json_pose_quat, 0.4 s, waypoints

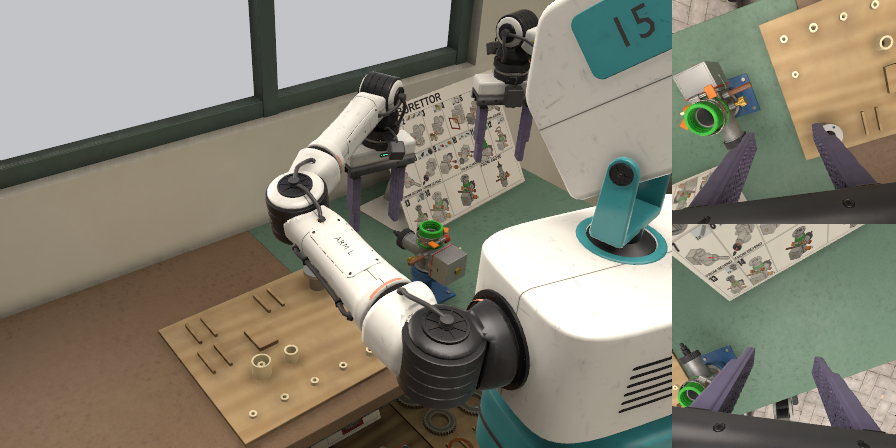R 622 -211 249, 0 0 -100, -28 -96 0, 74. L 567 88 195, 5 -1 -100, -7 100 -1, 72. Base. Camera -437 557 914, 78 -30 -55, -36 -93 1
{"right": {"position": [0.622, -0.211, 0.249], "rotation": [0.000, 0.990, -0.142, 0.002], "gripper": 0.074}, "left": {"position": [0.567, 0.088, 0.195], "rotation": [0.023, -0.037, 0.999, -0.006], "gripper": 0.072}, "base": [0.000, 0.000, 0.000]}

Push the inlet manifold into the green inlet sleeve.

{"left": {"position": [0.612, 0.162, 0.148], "rotation": [0.042, 0.033, 0.999, -0.006]}}
